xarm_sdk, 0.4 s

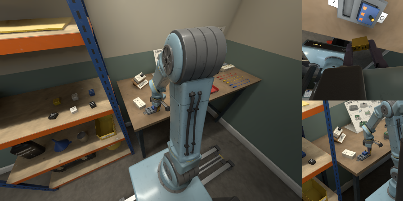R 389 -58 79, -1 0 -100, 48 -88 -1, 35. Camera 14 151 595, 64 -29 -71, -42 -91 0
arm.set_servo_cartesian([389.0, -57.9, 79.2, -179.6, 0.2, 28.6])
arm.set_gripper_position(409)

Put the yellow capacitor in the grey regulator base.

arm.set_servo_cartesian([400.7, -50.1, 84.1, -179.4, 0.0, 46.3])
arm.set_gripper_position(281)
